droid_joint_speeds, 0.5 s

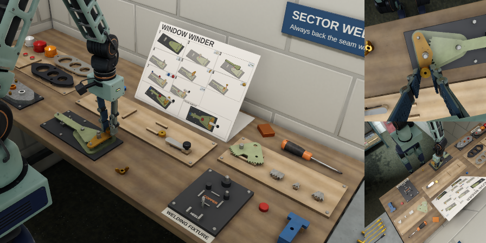R joints -9 32 4 119 -5 29 12, 438 87 61, 0 0 -100, -8 100 0, 25. Torso joints 428. Base. Camera -213 -705 798, 65 50 -58, 63 -77 4

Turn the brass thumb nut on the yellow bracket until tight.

[-0.48, 0.03, -0.56, -0.02, 0.61, 0.05, 1.71, 0.86, 0.000, 0.000, 0.000, 0.000]
